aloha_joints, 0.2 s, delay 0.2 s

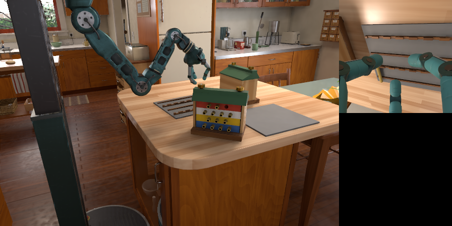R joints 5 28 120 -8 -97 -154, 563 -32 1093, 28 15 -95, -85 51 -17, 43, tips 0 -30 152, 26 15 153, -26 15 153. Torso joints 745. Base. Camera 2 -1070 1377, 34 87 -37, 93 -38 -3
[0.087, 0.496, 2.091, -0.145, -1.693, -2.694, 0.29, 0.000, -0.030, 0.152, 0.026, 0.015, 0.153, -0.026, 0.015, 0.153, 0.745, 0.000, 0.000, 0.000]

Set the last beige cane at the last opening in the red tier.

[-0.134, 0.611, 1.682, -0.185, -1.481, -2.800, 0.29, 0.000, -0.029, 0.153, 0.026, 0.015, 0.153, -0.026, 0.015, 0.153, 0.745, 0.000, 0.000, 0.000]
